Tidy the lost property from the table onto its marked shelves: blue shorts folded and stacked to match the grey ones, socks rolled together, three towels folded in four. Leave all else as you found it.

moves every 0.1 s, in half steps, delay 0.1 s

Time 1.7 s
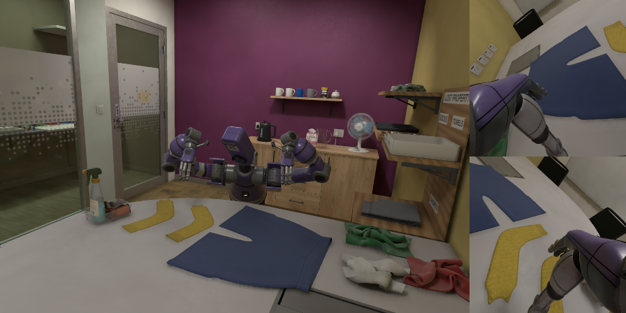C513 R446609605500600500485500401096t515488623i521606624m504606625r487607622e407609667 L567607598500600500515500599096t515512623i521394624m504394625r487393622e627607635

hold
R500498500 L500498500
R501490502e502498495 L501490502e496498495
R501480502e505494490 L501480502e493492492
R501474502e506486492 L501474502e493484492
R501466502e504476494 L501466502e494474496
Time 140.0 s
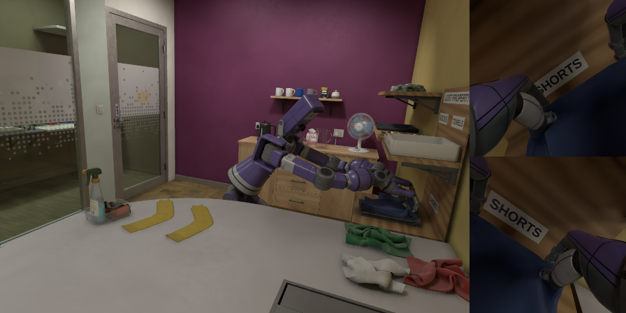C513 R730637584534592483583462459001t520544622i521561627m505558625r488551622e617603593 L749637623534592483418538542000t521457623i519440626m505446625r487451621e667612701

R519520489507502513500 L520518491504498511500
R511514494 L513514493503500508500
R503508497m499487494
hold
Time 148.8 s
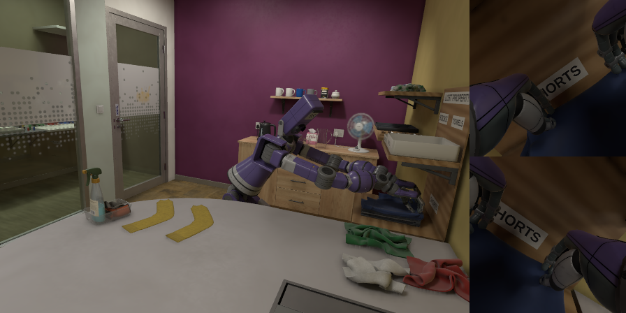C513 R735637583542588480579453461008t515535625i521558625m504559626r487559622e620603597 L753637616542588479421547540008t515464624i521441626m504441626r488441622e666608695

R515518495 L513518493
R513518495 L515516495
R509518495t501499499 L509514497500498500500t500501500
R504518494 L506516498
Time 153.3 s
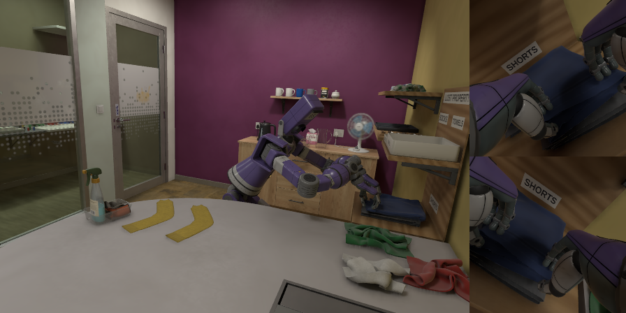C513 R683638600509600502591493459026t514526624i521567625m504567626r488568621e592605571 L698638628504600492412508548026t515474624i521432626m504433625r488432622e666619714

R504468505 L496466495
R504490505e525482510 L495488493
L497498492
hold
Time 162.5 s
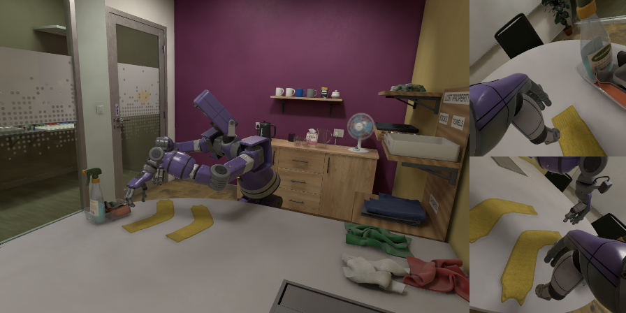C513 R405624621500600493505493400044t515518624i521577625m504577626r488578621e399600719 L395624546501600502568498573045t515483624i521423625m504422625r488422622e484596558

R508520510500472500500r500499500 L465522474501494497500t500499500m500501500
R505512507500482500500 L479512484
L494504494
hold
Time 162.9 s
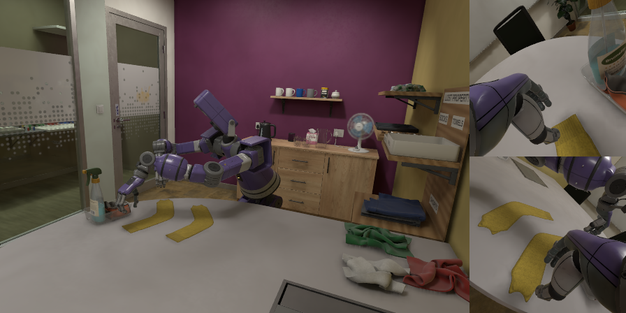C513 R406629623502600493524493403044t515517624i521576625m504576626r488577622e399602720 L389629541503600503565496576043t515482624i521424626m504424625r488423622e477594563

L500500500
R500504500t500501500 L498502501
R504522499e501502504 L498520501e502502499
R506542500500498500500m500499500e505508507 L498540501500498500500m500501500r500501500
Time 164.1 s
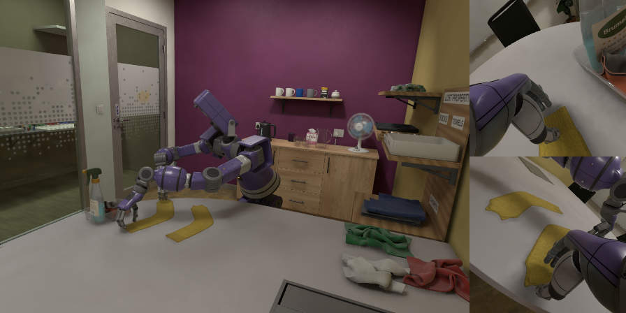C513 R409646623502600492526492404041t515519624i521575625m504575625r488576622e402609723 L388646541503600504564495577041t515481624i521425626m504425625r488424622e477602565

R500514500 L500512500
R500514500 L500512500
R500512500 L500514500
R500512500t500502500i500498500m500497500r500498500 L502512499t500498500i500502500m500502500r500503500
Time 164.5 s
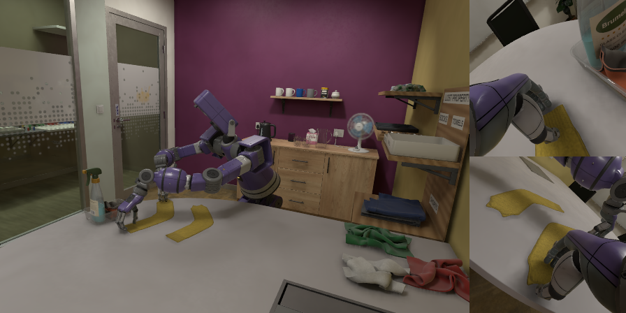C513 R409649623502600492526492404041t515519624i521575625m504575625r488576622e403610723 L388649541503600504564495577041t515481624i521425626m504425625r488424622e477603566

R499508498t500505500m500498500 L503508501t500496500i500503500
R501506496t501512498i500494499m500496499r500496500 L503502501t500499500m500502500
Rt502524494i500488497m500494498 L501500504t500497500i500503500r500505500
R502506495t502525493i500486497m500493498r500495500 L501500504t501486497i500509498m500505499r500506500
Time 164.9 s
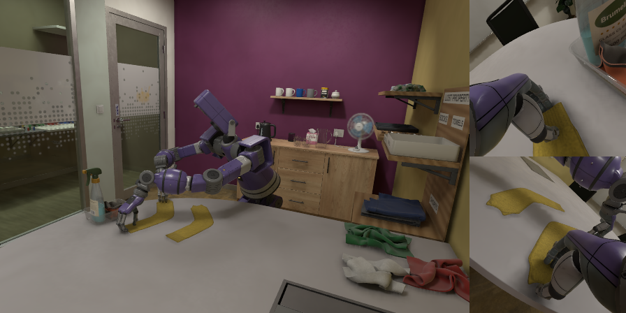C513 R409650623502600492525492404036t515521624i521572625m504573625r488573622e403610722 L388650541503600504564495577037t515479624i521428626m504427625r488427622e478604566

R502502495t502525491i499485496m500491498r500494500 L503500503t502472492i499516496m500509498
R501498496t501517493i499488497m500491498r500493500 L503500503t504463485i499521493m500513496r500504500
R501498496t501510497m500493499r500494500 L503500503i499517494m500511497r500505500
R502498495t501506499m500495500r500494500 L502500506t502486494i500511496m500507498r500506500
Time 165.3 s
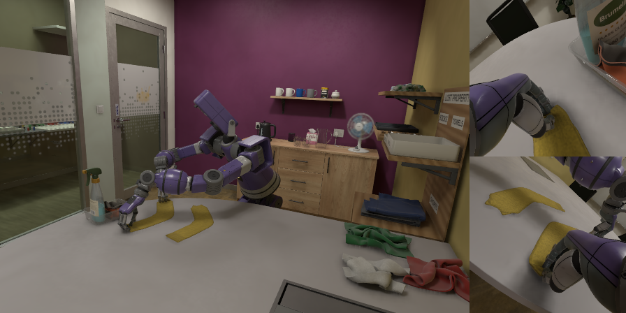C513 R409651622502600492525492404000t517547617i520559622m504563623r488566622e403611722 L389650542503600504564495577002t517456618i520442622m504436623r488433622e479604565

R502500495t501504499i500492498r500495500 L501498504t502489496i500512497m500504500r500505500
R501500496t501503500m500498500r500495500 L503498503t502488495i500513496r500504500
R501500496t500502500i500491498m500498500r500496500 L503500503t502488495i499514496m500503500r500504500
R501498496t501505499i500490497m500497500r500497500 L503500503i499515495m500504500r500504500
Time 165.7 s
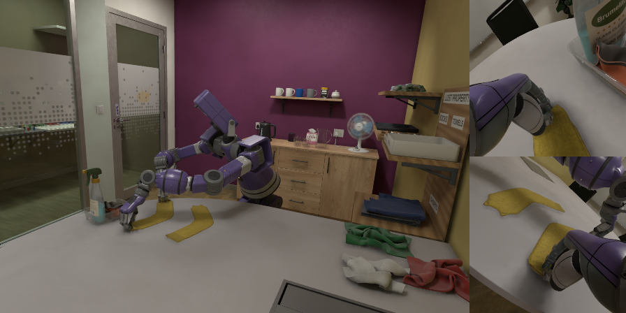C513 R410651621502600492526492404000t517548618i520559624m504558623r488560622e402611721 L389650543503600504564495577000t516454619i521441624m504442622r488439622e479605565

R501498496t501506498i500489497r500498500 L503500503t502488495r500504500
R501500496t501511495i500487495m500496499r500498500 L503500503t503483493i500518494m501505499
R501500496t502515493i499484494m500495498r500498500 L503500503t503481491i500519493m501505498r500503499
R502500495t502519490i499481492m500494498r500498500 L503500503t503478488i499521491m501507497
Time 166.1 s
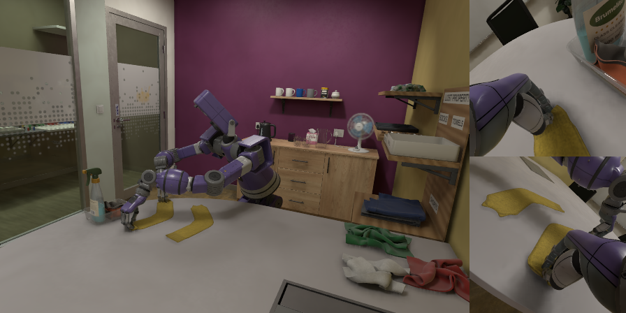C513 R410650619502600492526492404000t517548619i521558625m504555623r488556622e402611720 L390650544503600504564495577000t516454620i521441625m504444623r488444622e480605564

Rt503522488i499479491m501494498r500498500 L504500505t503475486i497523490m500509497r500503500
R501500497t503523486i500478490m501493497r500498500
R501500497t503523486i499477490m501492497r500498500 L501500502m500509496r500502500
Rr500498500 Lt504475485i496521490m501510495r500503500
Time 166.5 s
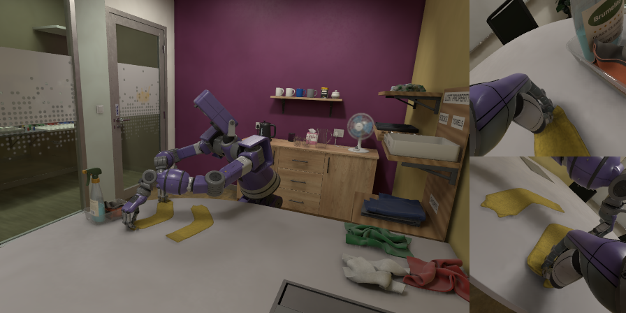C513 R410650619502600492525492404000t517549620i521558625m505553623r488554622e402612719 L390650544503600504564495577000t516452620i524445625m504445624r488447622e481606564

Rt503523486i500476489 Lt505477486
Ri499476489m500492496r500498500 Lm502511495
Li498521490
Rm500491496 Lt507478487
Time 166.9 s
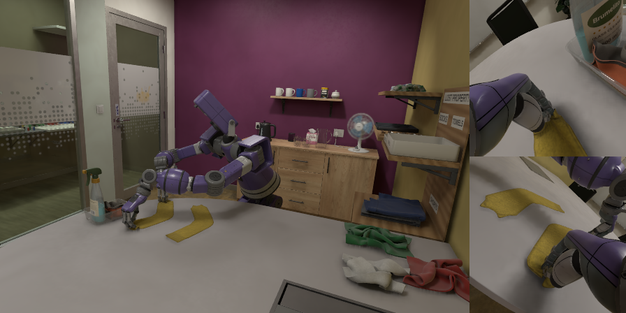C513 R410650619502600492525492404000t517552619i521558626m505553624r488552622e402612719 L390650545503600504564495577000t513448618i521446625m504442626r488450622e481605564

Rt504520488i497478489r500499500 Lm500514493
Li499521489r500501500
Rt500490507i498496501m500500503r500496500 Lt507478487m501515493
Rm500499503 Lt508478487i499518491
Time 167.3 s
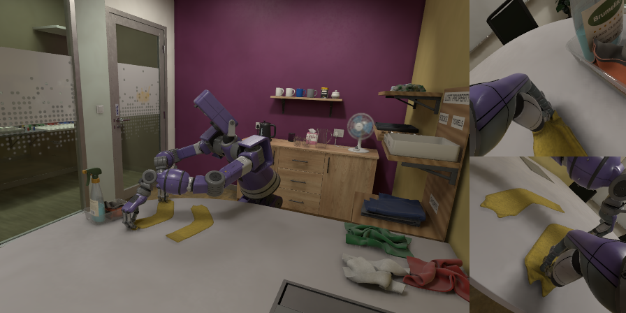C513 R410650618502600492526492404000t515554618i523555625m504550623r488550622e402612719 L390650544503600504564495577000t512448618i520450624m503442626r488450622e481606564

R500498500t500491505i498493499m500498502 L500498500
R500492500t500499502m500499500 L500490500
R500480500t502513494i498482493m501496497 L500478500t507477486r500501500
R500474500t504527485i497474489m501491495 L500472500
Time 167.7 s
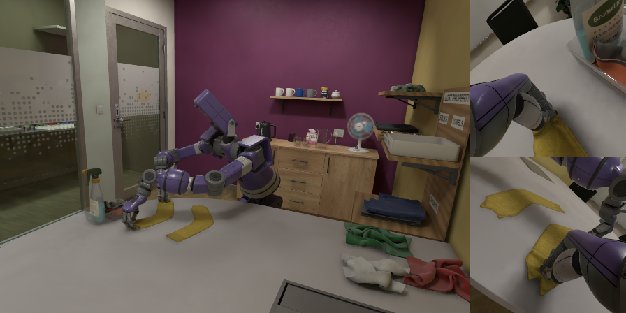C513 R410650619502600492526492404000t515548623i522556627m504548626r488547622e402611719 L391649544503600504564495577000t513448619i521452623m505442626r488451622e481605564

R500472500t505536479i496468485m501487493 L500472500
R500472500 L500474500e498480494
R500482500t506534480 L500482500
Rt501492501i499498499m500503500r500504500
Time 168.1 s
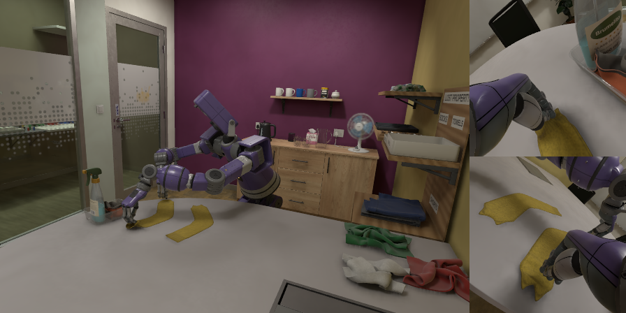C513 R410644619502600492525492404000t514551623i522553626m504547625r488547622e401609718 L390644545503600504564495577000t513448619i521452624m505442626r488451622e481602563

hold
Rt500493501
Rt501513493i498485494m500497498
Rt502516492i498484494
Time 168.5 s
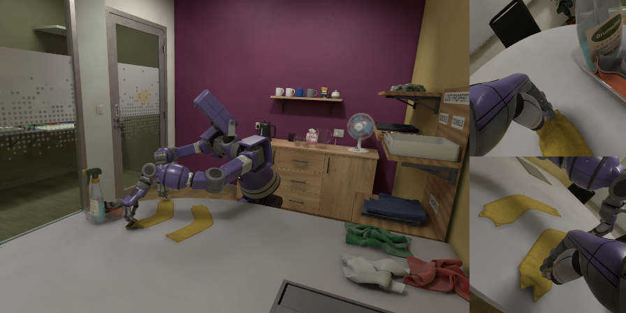C513 R410643619502600492525492404000t515549622i522554626m504548624r488551622e401609718 L390643544503600504564495577000t513448619i521452624m505442626r488451622e480601563

Rt501508496i499489496m499499499
Rt500498500i499495499m499501501
Rt499496500i499496499m499502501
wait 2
R501500497t499498500i500497499
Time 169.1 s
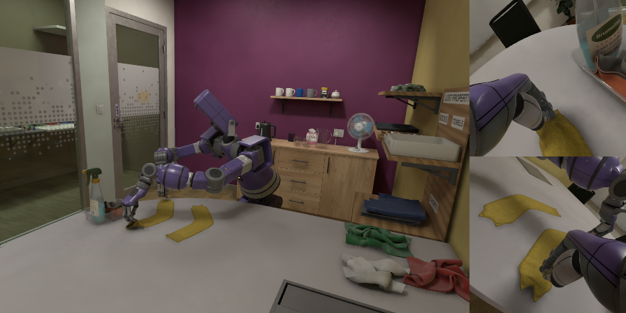C513 R410643619502600492526492404000t515547621i523553626m503547624r488551622e401609718 L390643544503600504564495577000t513448619i521452623m505442626r488451622e480601563

R502502495t499496501i500499500m500504502r500501500
R502502493503500501500t499489501i501506501m499510502r500507500
R502502493i501505501m499508502r500504500
R502502493t499487501i500510501m500510501r500508500
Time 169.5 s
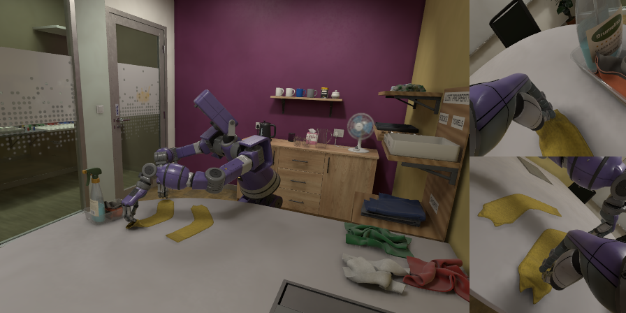C513 R410643617502600493526493404000t514541622i523555627m503554626r488554622e401609717 L390643544503600504564495577000t513448619i521452623m505442626r488451622e480601563

R504502494t500494501i499505500m500504500r500504500
R504500494502500499500t500492501i499508499m501508500r500508500
R502500493t501498501i499502499m501503500r500504500
R502502493t501493501i499507499m501508500r500508500
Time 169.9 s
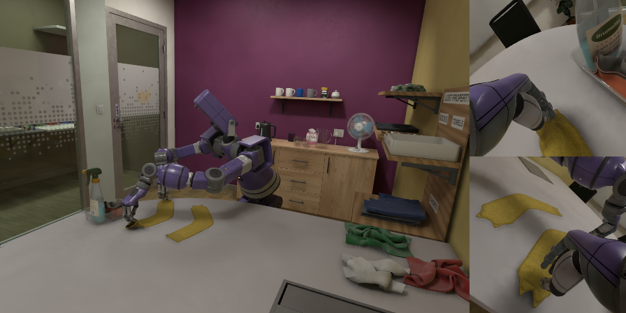C513 R411644616502600494526493404017t513530623i523563627m503562626r488562622e400610715 L390643544503600504564495577000t513448619i521452623m505442626r488451622e480601563

R502504493501500502500t501498500i499502499m500503499r500503500
R502502493t501493500i499507499m500507499r500507500
R502502493502500499500t500498500i500502500m500502500r500502500
R502502495502500499500t501494501i500506500m501506500r500507500
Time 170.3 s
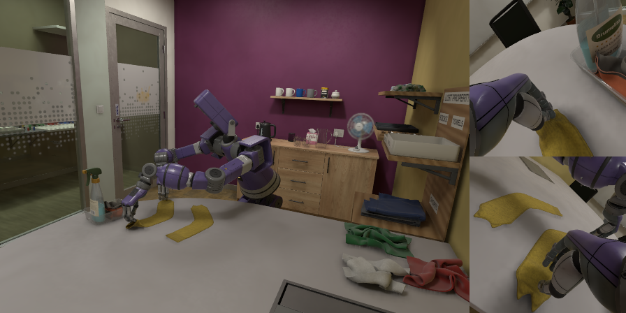C513 R411644615501600494526494404028t515525624i521568625m504568625r488568622e400610713 L390643544503600504564495577000t513448619i521452623m505442626r488451622e480601563

R502502495t500497501i500503500m500503500r500503500
R504502492t501493501i500508500m500508500r500508500
R502502493503500501500t500489500i500511500m500512500r500511500
R501506496r500510500
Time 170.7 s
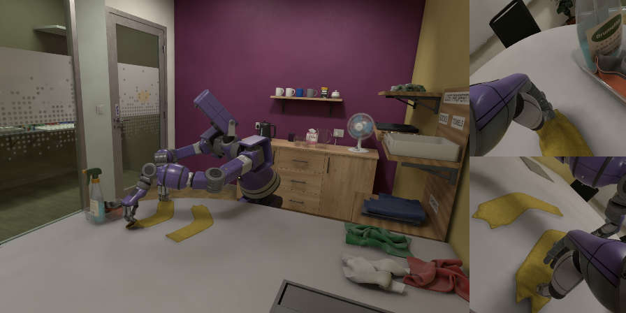C513 R412645613502600495526495403040t515519625i521575626m504575625r488575622e400611711 L390643544503600504564495577000t513448619i521452623m505442626r488451622e480601563

R502512499
R500514500
R500514500
R500514500
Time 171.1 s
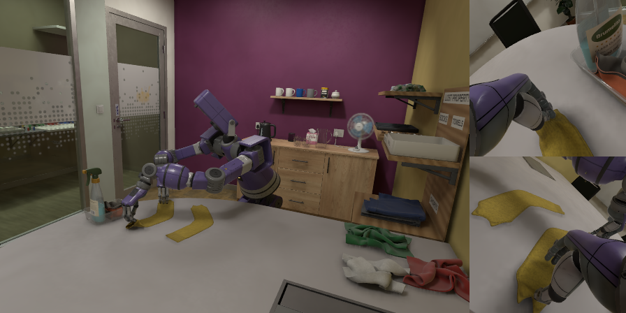C513 R412647613501600496526496403056t515511624i521582626m504583625r488583622e400611710 L390643544503600504564495577000t513448619i521452623m505442626r488451622e480601563

R500516500
R500516500
R500514500
R500508500
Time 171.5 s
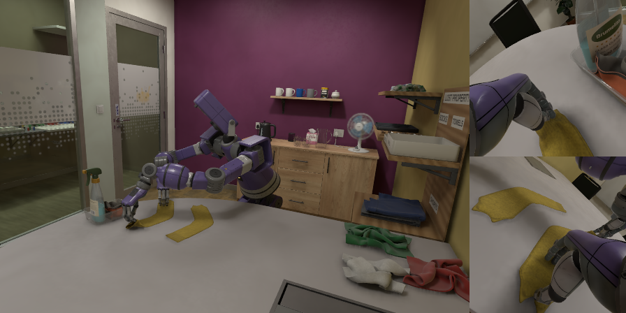C513 R412650613501600496526496403056t515511624i521582626m504583625r488583622e401613711 L390643544503600504564495577000t513448619i521452623m505442626r488451622e480601563

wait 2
Rt500502500i500498500m500498500r500498500
Rt500506500m500499500r500494500
Rt501511500i499495500m500498500
Rt501512499i499495499m500497499
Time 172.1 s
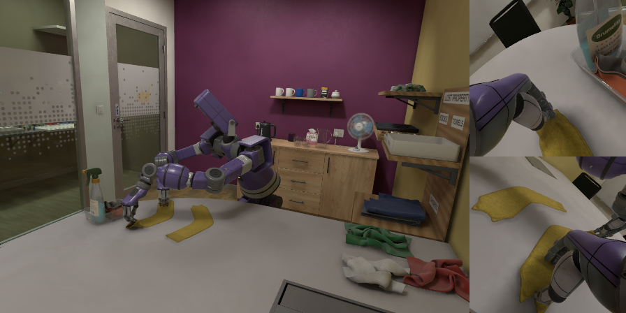C513 R412650613501600497526496403055t515512624i521581626m504582625r488581622e401613710 L391643544503600504564495577000t513448619i521452623m505442626r488451622e480601563

Rt501513498i500494499m500496499r500498500
Rt501512498i500493499m500494499r500496500
Rt500506500i500496500m500496500r500496500
Rt500501500m500497500r500495500
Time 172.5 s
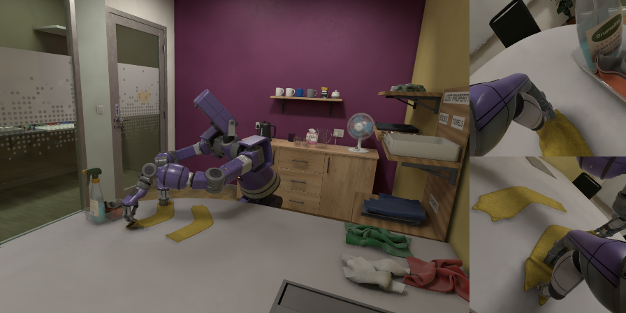C513 R412650613501600496526496403035t516526623i521574625m504578624r488576622e401613711 L391643544503600504564495577000t512448619i521452623m505442626r488451622e480601563

Rt500498501
Rt499496501i500501500r500499500
Rt499492502i500503501m500500501r500503500
Rt499490502i500504501m500501501r500505500
Rt499490501
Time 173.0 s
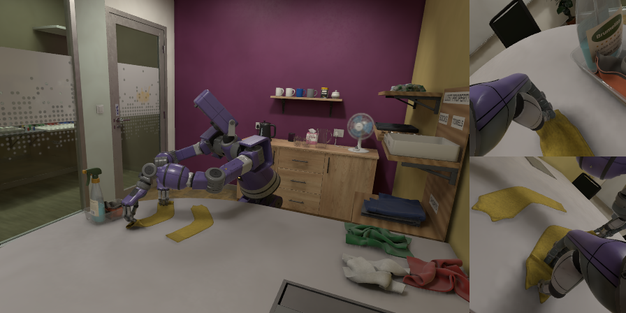C513 R412650613501600496526496403032t516527623i521573625m504575625r488572622e401613711 L391643544503600504564495577000t512448619i521452623m505442626r488451622e480601563

Rt500490501
Rt500491501
hold
Rt500494500
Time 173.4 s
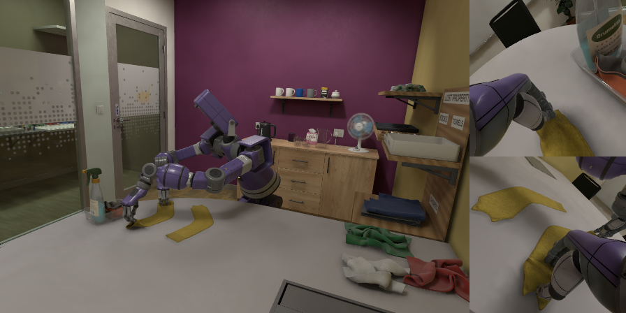C513 R412650613501600496526496403043t515517625i521576626m504576625r488576622e401613711 L391643544503600504564495577000t512448619i521452623m505442626r488451622e480601563

hold
Rt501495500
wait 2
Rt500502500i500498500m500498500r500498500
Rt500506499i500496499r500494500
Rt501515498i500491498m500496499r500494500
Rt502523495i500487497m500494498r500495500
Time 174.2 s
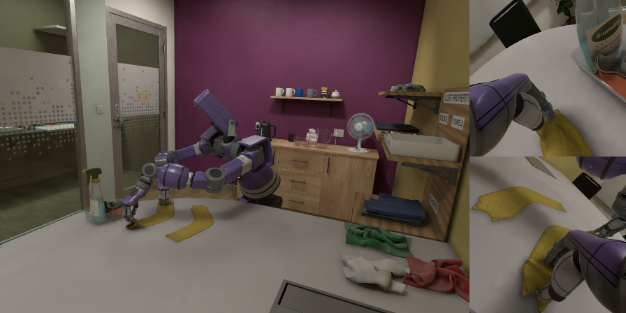C513 R412650613501600496526496403041t515518624i521573625m504575625r488573622e401613710 L391643545503600504564495577000t512448619i521452623m505442626r488451622e480601563

Rt502523495i500487498m500492498r500497500
Ri500491499m500493499r500495500
Rt500503500i500496500r500494500
Rt499496503i500499501m500497501r500494500
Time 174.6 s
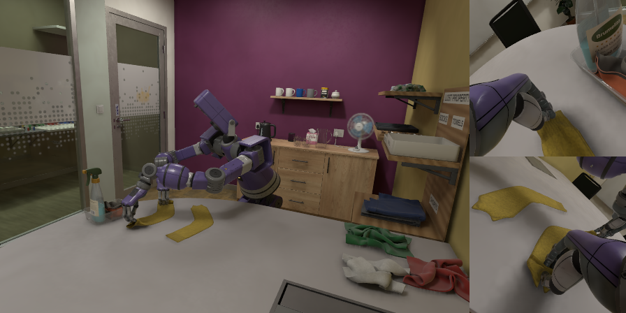C513 R412651613501600496526496403007t517541619i521560623m504566623r488567622e401613711 L390643544503600504564495577000t512448619i521452623m505442626r488451622e480601563

Rt499494503i500501501m500499501r500497500
Rt499491503i500505501m500502501r500502500
Rt499488502i500509501m500504501r500506500
Rt499488502i500509501m500505501r500507500
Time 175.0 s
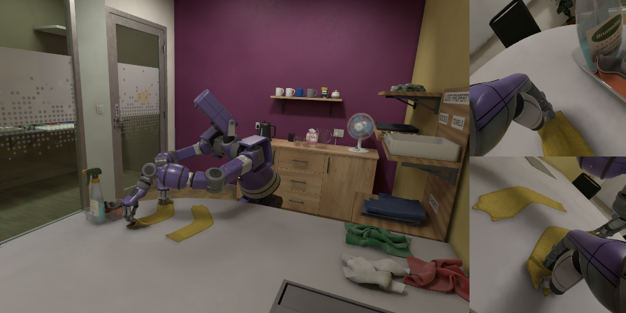C513 R412651613501600496526496403014t515534622i521562624m504566624r488564622e401613711 L391643544503600504564495577000t512448619i521452623m505442626r488451622e480601563

Rt500489502i500507501m500504501
Rt500494502i500502501m500501501r500500499
Rt500500501m500499500r500495500
Rt501507499i500496499m500497499
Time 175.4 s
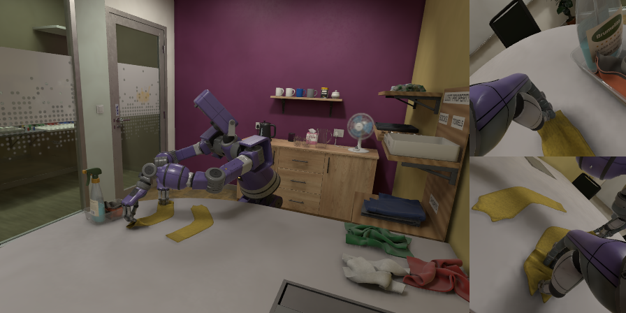C513 R412650613501600496526496403028t515526624i521570626m504570626r488569621e401613711 L391643544503600504564495577000t512448619i521452623m505442626r488451622e480601563

Rt501512497i500493498m500496498r500495500
Rt501508498i500495499m500497499 Lm500516492
Rt501510497i500495499m500497499
Rt501510497i500494499m500496500
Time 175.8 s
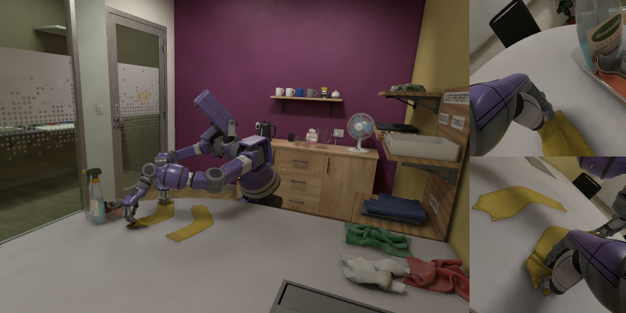C513 R412651613501600496526496403013t516536622i521564624m504566624r488564621e401613711 L390643544503600504564495577000t512448619i521452623m505442626r488451622e480601563

Rt501513496i500492498m500495499r500499500
Rt502515494i500490497m500494499r500498500
Rt502516493i499489496m500493498r500497500
Ri499488496r500497500
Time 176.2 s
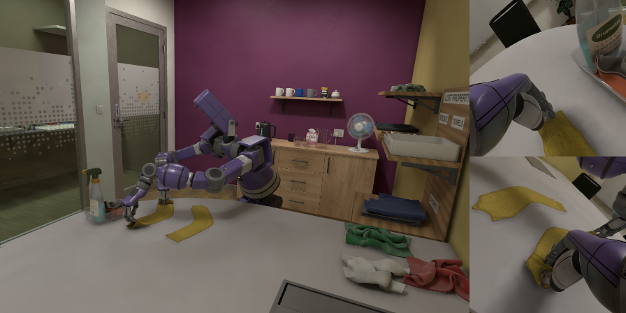C513 R412651613501600496526496403001t516544620i521560624m504561623r488562621e401613711 L390643544503600504564495577000t512448619i521452623m504442626r488451622e480601563

Rt502520490i499485495m500494498r500497500
Rt503521489i500484494m500494498
Rt503523488i500482494m501493498r500498500
Rt504525486i499481492m501492497r500498500
Rt504526486i498480492m501491497r500498500
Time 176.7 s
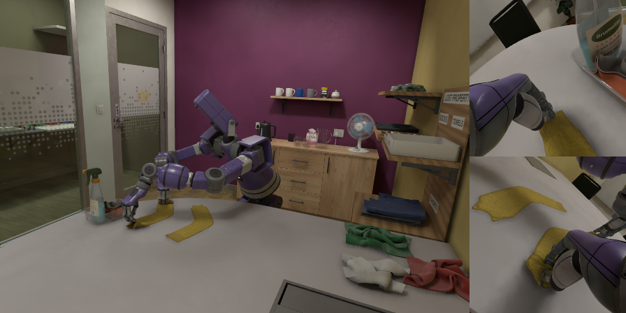C513 R412651613501600496526496403000t516545620i522560624m504559624r488558621e401613711 L390643544503600504564495577000t512448619i521452623m504442626r488451622e480601563

Rt504526485i498480491m500491496r500498500
Rt504527485i499479491m500490496
Rr500498500
Ri499478491
Rt504527484m501490496
R500500500t504527484m501489496r500499500
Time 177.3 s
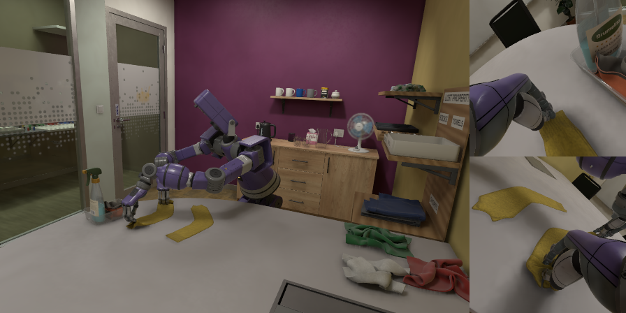C513 R412651613501600496526496403000t516547621i526558624m504558624r488555621e401613711 L391643544503600504564495577000t512448619i521452623m504442626r488451622e480601563

R500490500t504527484i492483492r500499500
R500480500i491484493
R500474500t504527484m500488495r500499500
R500472500i494481491
